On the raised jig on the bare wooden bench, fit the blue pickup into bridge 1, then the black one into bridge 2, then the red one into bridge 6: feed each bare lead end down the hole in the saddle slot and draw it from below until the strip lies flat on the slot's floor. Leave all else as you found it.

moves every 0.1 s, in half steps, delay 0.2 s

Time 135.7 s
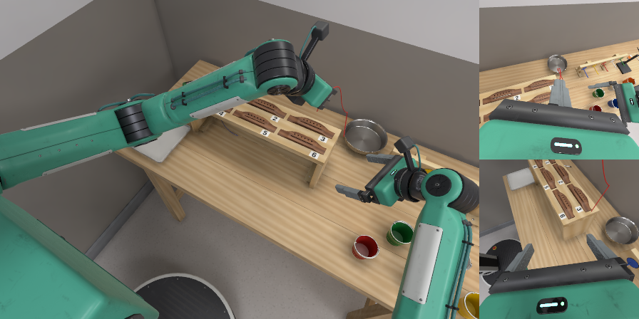C558 R565656338454568557573492568110e557654226 L547624371564564542555500416000e431634358

L492570509514500477500
L488570510513500480500
L479562512512500482500
L469556515510500485500
L462550519507500488500
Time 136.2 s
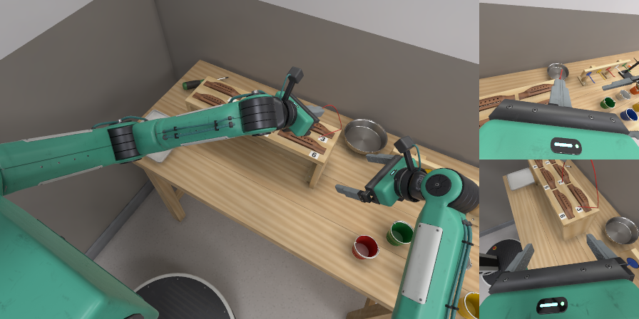C558 R565656338454568557573492568110e557654226 L545643374575545549555500416000e417652355

L457546523505500490500e444530501
L460538522506500492500
L465532516504500493500
L474522512503500495500
L485512506
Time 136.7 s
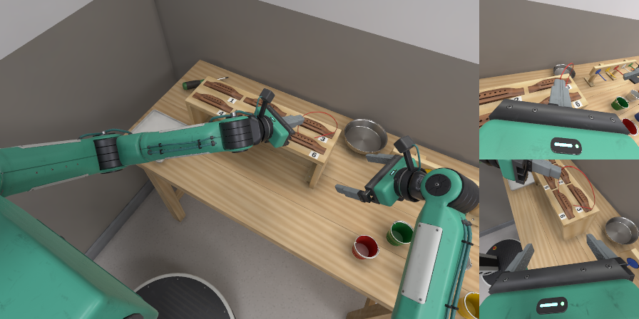C558 R565656338454568557573492568110e557653226 L535656380579535551554500416000e402661354

L493500504
hold
hold
hold
L498498499502500499500
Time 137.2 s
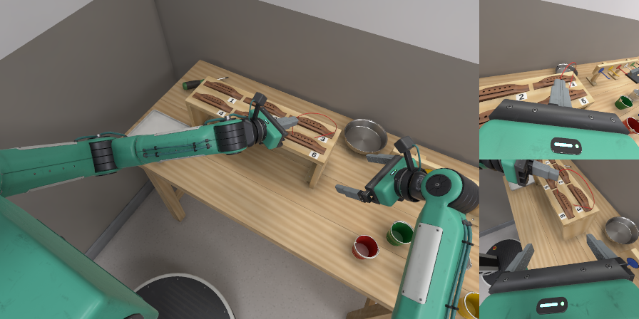C558 R565656338454568557573492568110e557653226 L533658381579535551554500416000e400662354

hold
hold
hold
hold
hold
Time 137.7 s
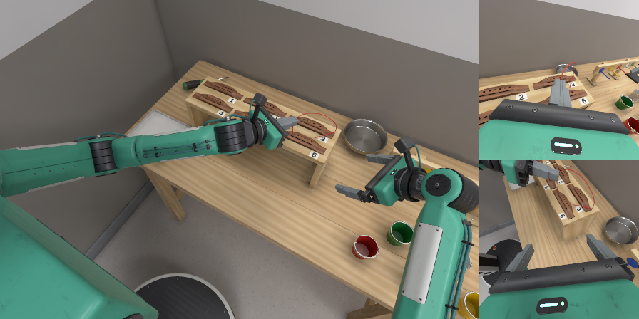C558 R565656338454568557573492568110e557653226 L534658381579534551554500416000e400662354

hold
hold
hold
hold
hold
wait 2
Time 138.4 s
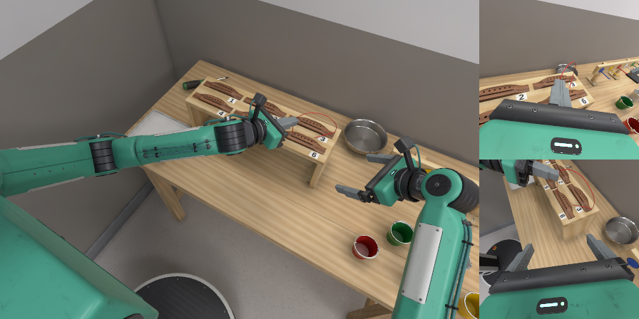C558 R565656338454568557573492568110e557653226 L534658381579534551554500416000e400662354

hold
hold
hold
hold
hold
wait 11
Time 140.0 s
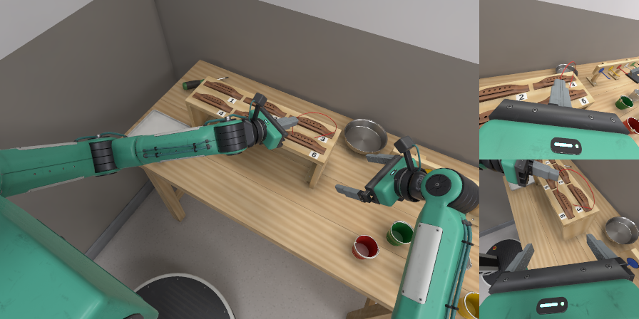C558 R565656338454568557573492568110e557653226 L534658381579534551554500416000e400662354

hold
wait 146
L498498499501496502500
L498500501502492506500
L502504501506486513500
L505506503509480518500
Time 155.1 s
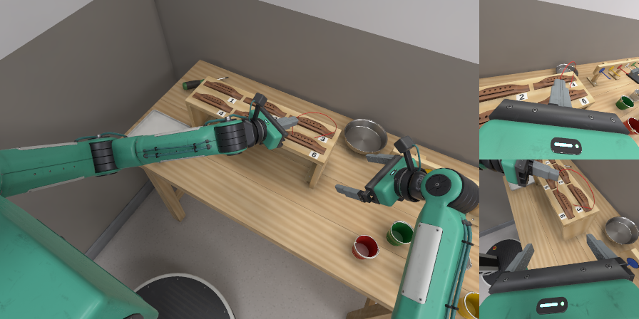C558 R565656338454568557573492568110e557653226 L534658381578534552555501417000e400662354

L504506501510478520500
L502506501509480518500
L501504502506484515500
L498502501503490510500
L498500499501494504500
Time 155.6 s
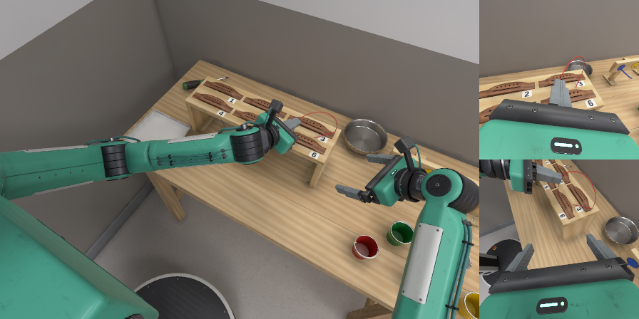C558 R565656338454568557573492568110e557653226 L535660382560541568568518429000e413660349

hold
hold
hold
hold
hold
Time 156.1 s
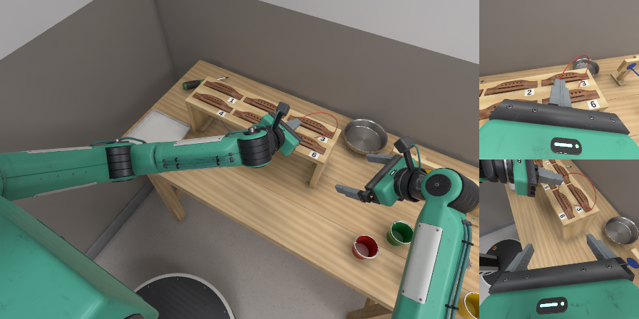C558 R565656338454568557573492568110e557653226 L535660382556543571570520432000e414660348

hold
hold
hold
hold
hold
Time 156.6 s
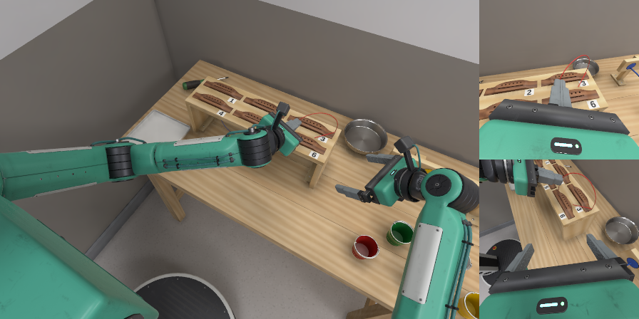C558 R565656338454568557573492568110e557654226 L535660382556543571570520432000e414660348

hold
hold
hold
hold
hold
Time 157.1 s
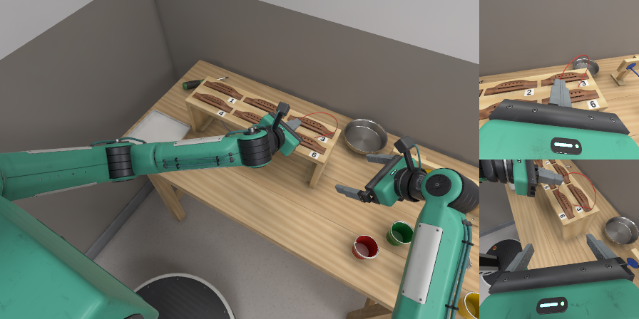C558 R565656338454568557573492568110e557654226 L535660382557543571570520432000e414660348

hold
hold
hold
hold
hold
hold
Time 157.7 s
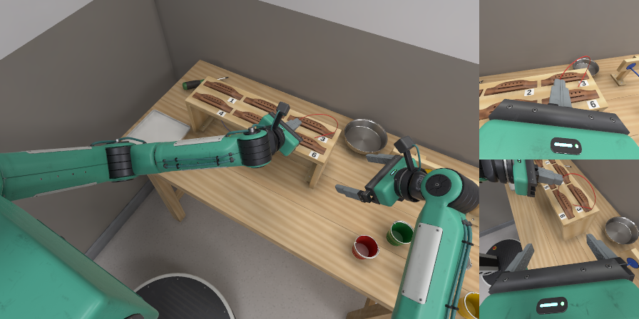C558 R565656338454568557573492568110e557653226 L535660382556543571570520432000e414660348

hold
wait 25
L500498500504502505500
L502498499507502510500e512484511
L502498499510502514500
L502498499511502518500
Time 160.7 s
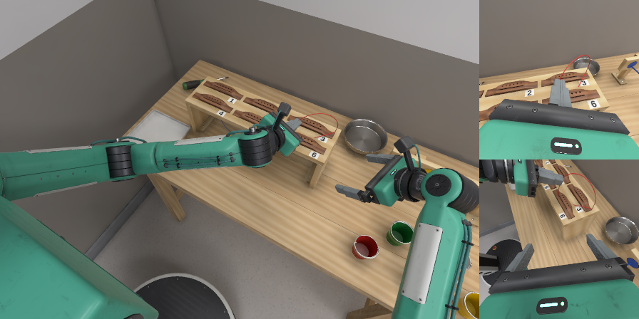C558 R565656338454568557573492568110e557654226 L536661382555543571569525432000e415658349

L502500499509502518500
L502498499508502512500
hold
L496498499501500502500
hold
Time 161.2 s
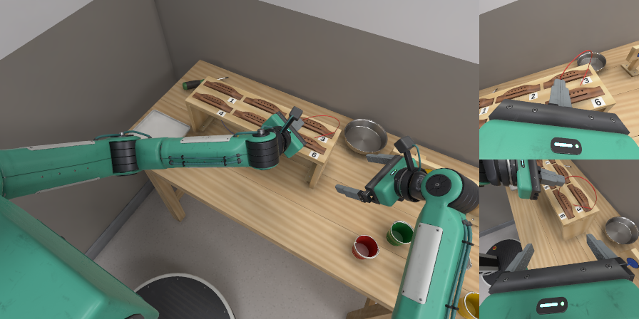C558 R565656338454568557573492568110e557654226 L537661382551544574564538433000e418655351

hold
hold
hold
L498498499
hold
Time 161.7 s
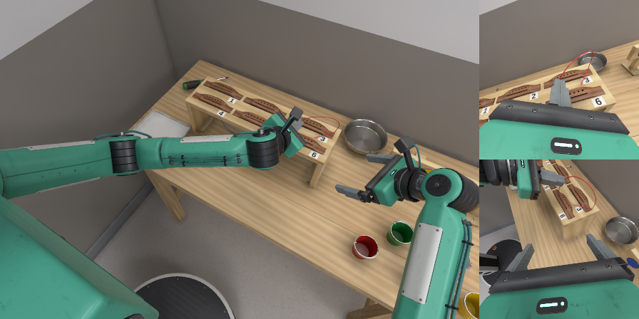C558 R565656338454568557573492568110e557654226 L537661382551544574563539433000e418655351

hold
hold
hold
hold
hold
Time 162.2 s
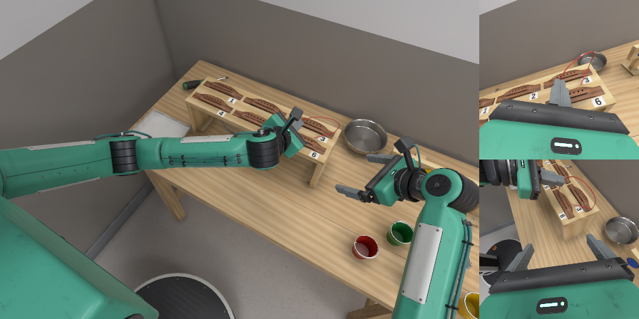C558 R565656338454568557573492568110e557654226 L537661382551544574563539433000e418655351

hold
hold
hold
hold
hold
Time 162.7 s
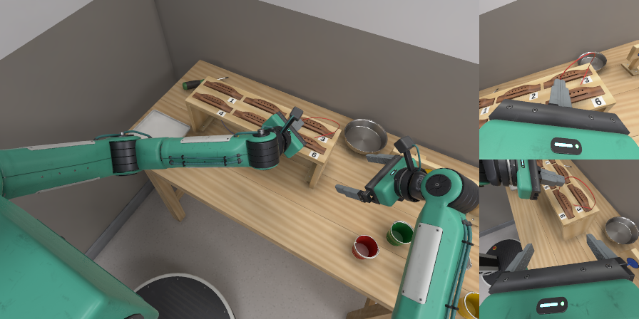C558 R565656338454568557573492568110e557654226 L537661382551544574563539433000e418655351

hold
hold
hold
hold
hold
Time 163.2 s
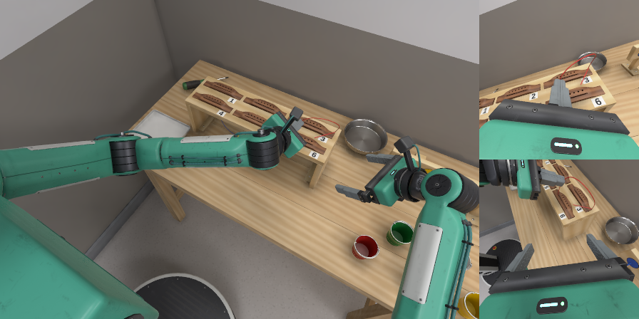C558 R565656338454568557573492568110e557654226 L537661382551544574563539433000e418655351

hold
hold
hold
hold
hold
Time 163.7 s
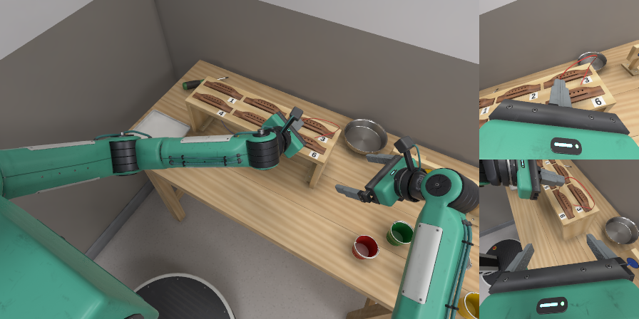C558 R565656338454568557573492568110e557654226 L537661382551544574563539433000e418655351

hold
hold
hold
hold
hold
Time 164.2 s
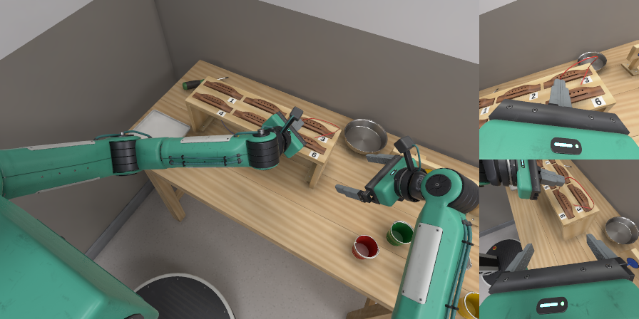C558 R565656338454568557573492568110e557654226 L537661382551544574563539433000e418655351

hold
hold
hold
hold
hold
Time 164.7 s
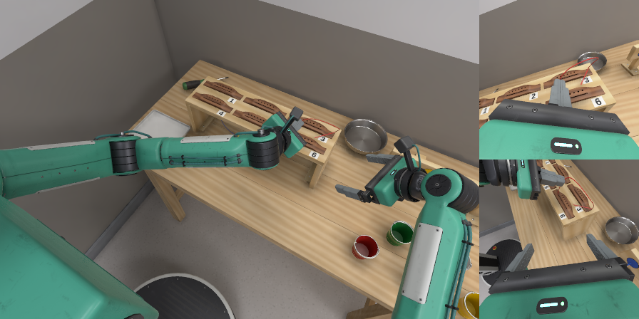C558 R565656338454568557573492568110e557654226 L537661382551544574563539433000e418655351

hold
hold
hold
hold
hold
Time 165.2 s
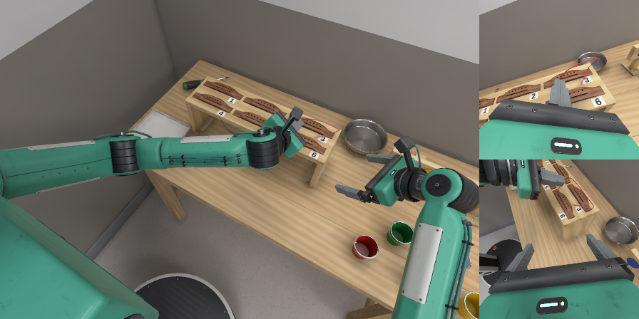C558 R565656338454568557573492568110e557654226 L537661382551544574563539433000e418655351

hold
hold
hold
hold
hold
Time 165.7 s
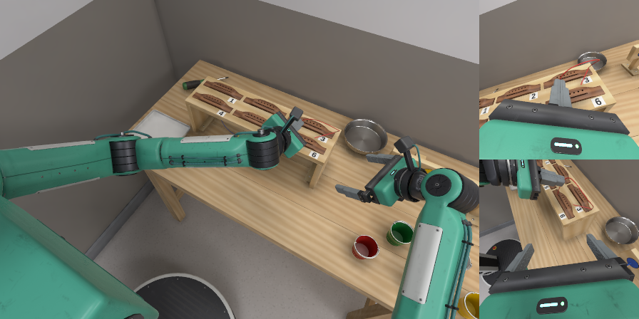C558 R565656338454568557573492568110e557654226 L537661382551544574563539433000e418655351

hold
hold
hold
hold
hold
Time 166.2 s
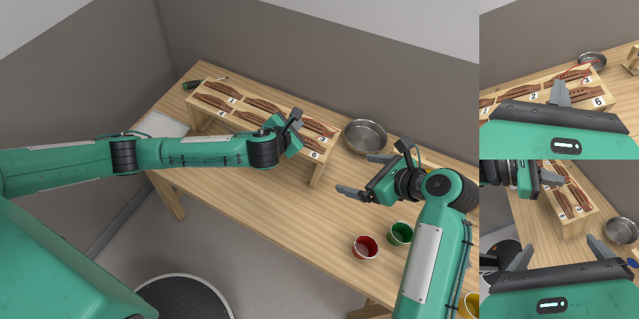C558 R565656338454568557573492568110e557654226 L537661382551544574563539433000e418655351

hold
hold
hold
hold
hold
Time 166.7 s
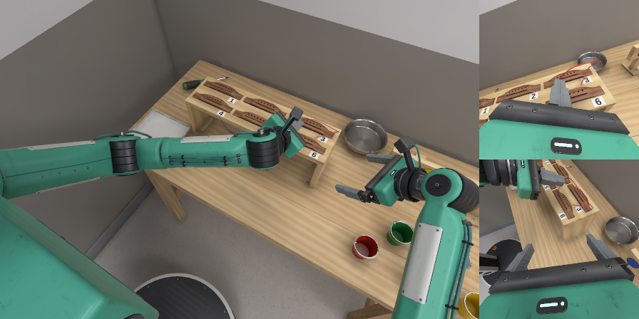C558 R565656338454568557573492568110e557654226 L537661382551544574563539433000e418655351

hold
hold
hold
hold
hold
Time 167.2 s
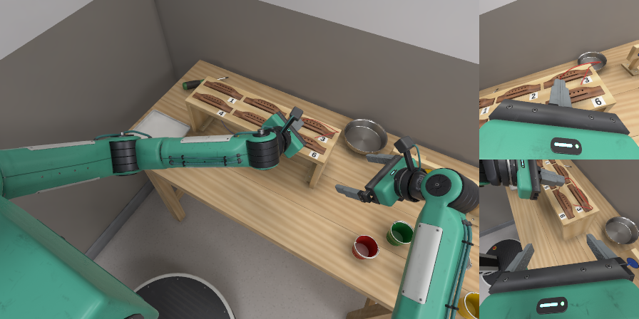C558 R565656338454568557573492568110e557654226 L537661382551544574563539433000e418655351

hold
hold
hold
hold
hold
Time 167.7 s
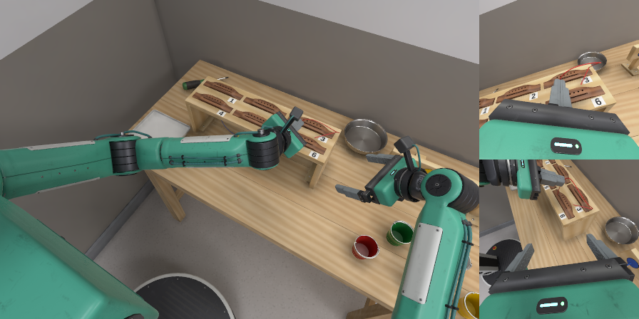C558 R565656338454568557573492568110e557654226 L537661382551544574563539433000e418655351

hold
hold
hold
hold
hold
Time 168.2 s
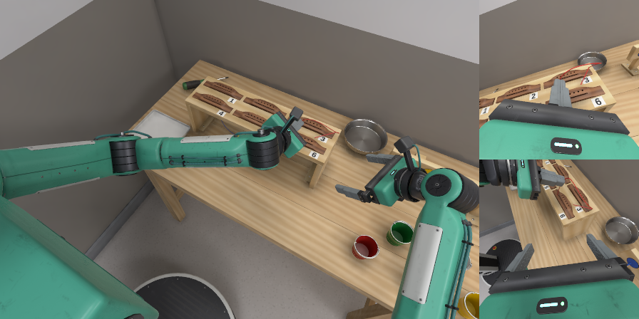C558 R565656338454568557573492568110e557654226 L537661382551544574563539433000e418655351

hold
hold
hold
hold
hold
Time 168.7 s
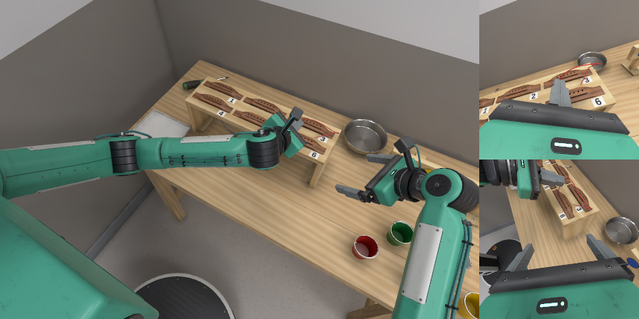C558 R565656338454568557573492568110e557654226 L537661382551544574563539433000e418655351

hold
hold
hold
hold
hold
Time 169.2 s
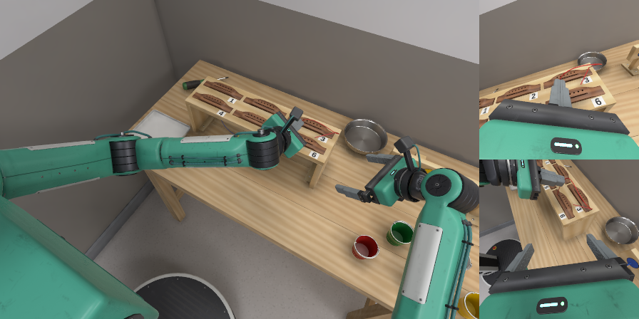C558 R565656338454568557573492568110e557654226 L537661382551544574563539433000e418655351

hold
hold
hold
hold
L498498499504500501500
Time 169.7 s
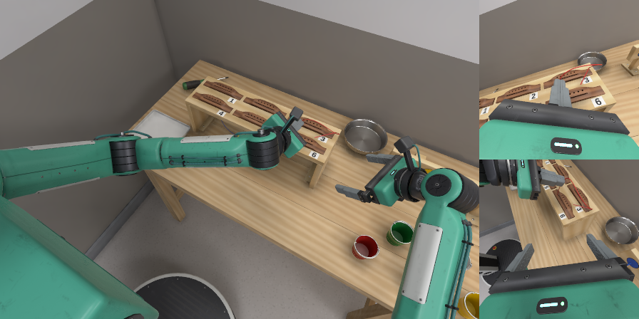C558 R565656338454568557573492568110e557654226 L537661382551544574563539433000e418655351

L498498499508502500500
L500498500512502499500
L498498501513502501500
L498496499511502501500
L498496499509500502500
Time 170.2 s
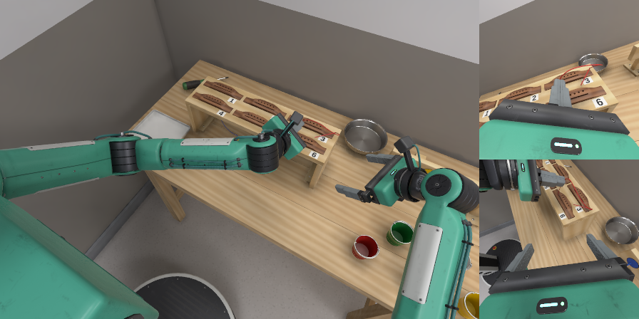C558 R565656338454568557573492568110e557654226 L537661382552538576563544436000e418656351

L498498499504500501500
hold
hold
hold
hold
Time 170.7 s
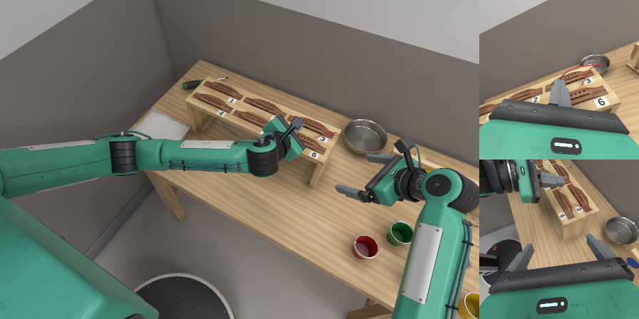C558 R565656338454568557573492568110e557654226 L537661382552536578562547437000e418655351

hold
hold
hold
hold
hold
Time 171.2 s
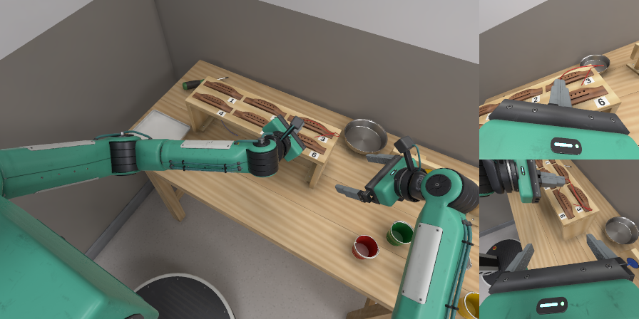C558 R565656338454568557573492568110e557654226 L537661382552536578562547437000e418655351

hold
hold
hold
hold
hold
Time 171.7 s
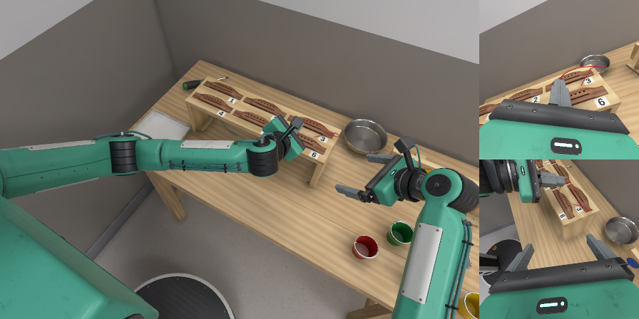C558 R565656338454568557573492568110e557654226 L537661382552536578562547437000e418655351

hold
hold
hold
hold
hold
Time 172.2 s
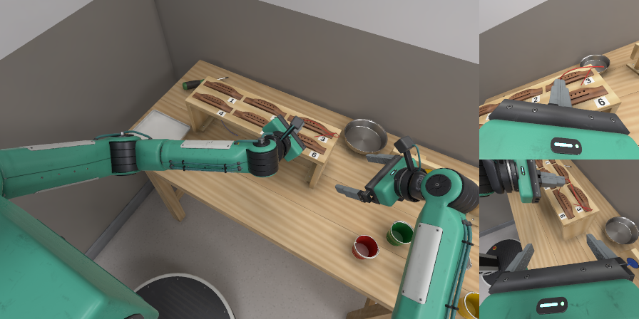C558 R565656338454568557573492568110e557654226 L537661382552536578562547437000e418655351

hold
hold
hold
hold
hold
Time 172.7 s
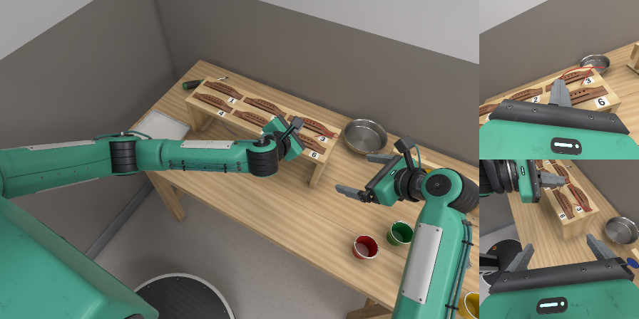C558 R565656338454568557573492568110e557654226 L537661382552536578562547437000e418655351

hold
hold
hold
hold
hold
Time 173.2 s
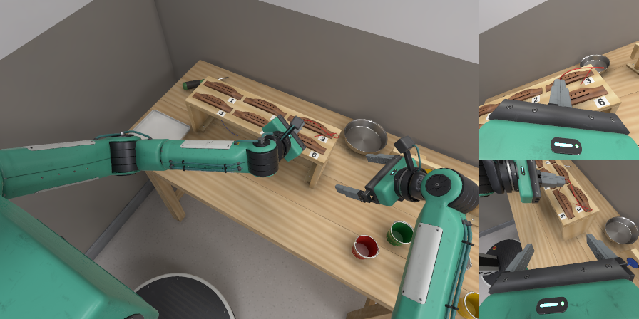C558 R565656338454568557573492568110e557654226 L537661382552536578562547437000e418655351

hold
hold
hold
hold
hold
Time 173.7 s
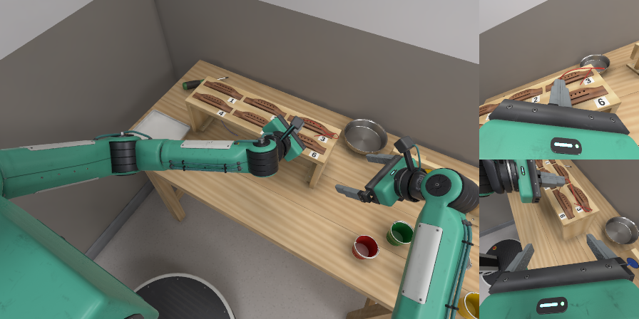C558 R565656338454568557573492568110e557654226 L537661382552536578562547437000e418655351

hold
hold
hold
hold
hold
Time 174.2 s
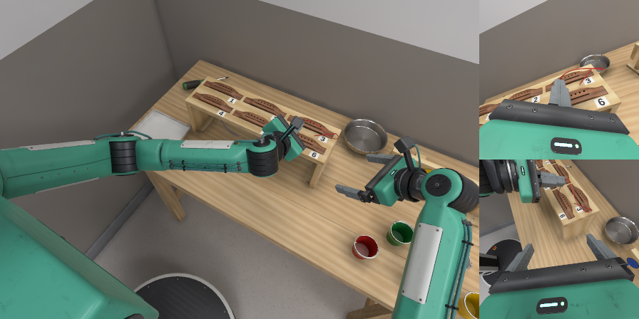C558 R565656338454568557573492568110e557654226 L537661382552536578562547437000e418655351

hold
hold
hold
hold
L498500501501500498500
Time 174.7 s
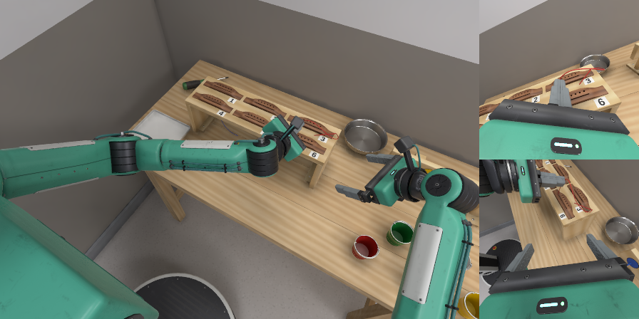C558 R565656338454568557573492568110e557654226 L537661382552536578562547437000e418655351

L498502501503500497500
L496502499505500496500
L496504499507500496500
hold
L498502499
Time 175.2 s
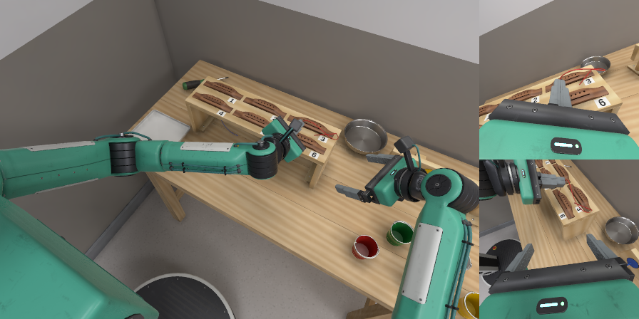C558 R565656338454568557573492568110e557654226 L537662382553531579563548439000e417656351

L498500499
L498502499
L496502499
L496502499
hold
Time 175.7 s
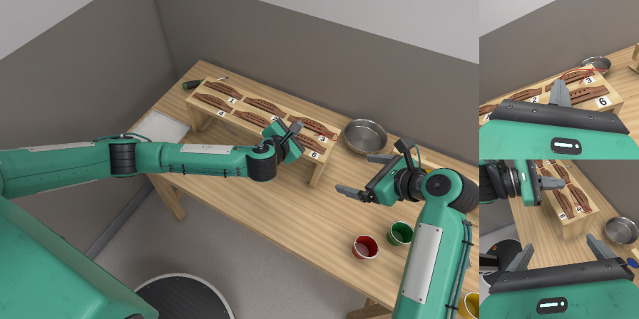C558 R565656338454568557573492568110e557654226 L537663382553531579563548439000e416657350

hold
hold
hold
hold
hold
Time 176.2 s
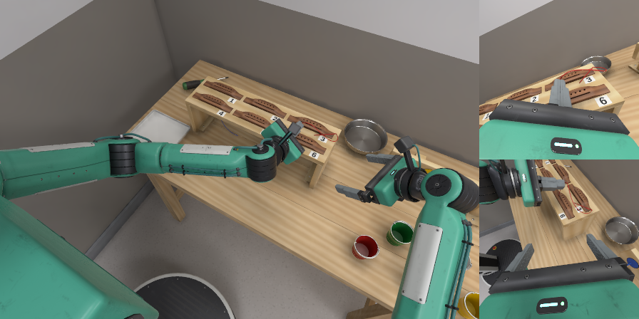C558 R565656338454568557573492568110e557654226 L537663382553531579563548439000e416657350

hold
hold
hold
hold
hold
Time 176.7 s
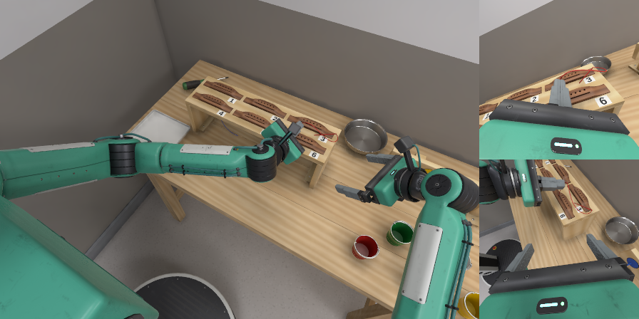C558 R565656338454568557573492568110e557654226 L537663382553531579563548439000e416657350

hold
hold
hold
hold
hold
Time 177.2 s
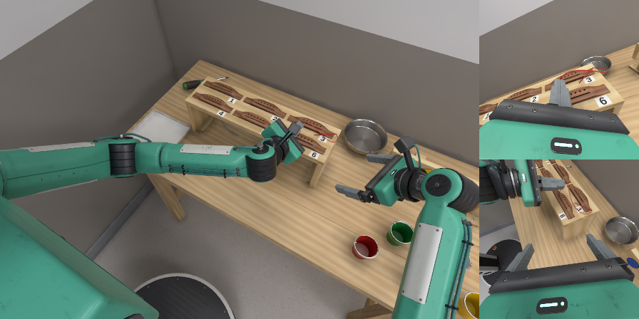C558 R565656338454568557573492568110e557654226 L537663382553531579563548439000e416657350

hold
hold
hold
hold
hold
